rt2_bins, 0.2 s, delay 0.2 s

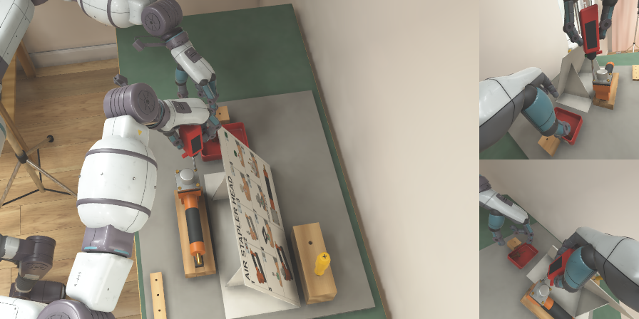R 688 179 311, 2 1 -100, 90 44 2, 36, tips 13 29 152, 31 82 154, 7 88 154. L 689 354 192, 7 -35 -93, -84 49 -24, 48, tips 22 -11 153, 22 -104 155, 9 -54 93. Base. Camera 816 -545 1465, -1 50 -87, 100 4 2

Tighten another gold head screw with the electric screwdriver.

0 128 128 133 127 128 150 211 130 129 127 128 128 128 128 128 128 128 128 128 128 128 128 154 128 128 128 128 128 128 128 128 128 128 128 128
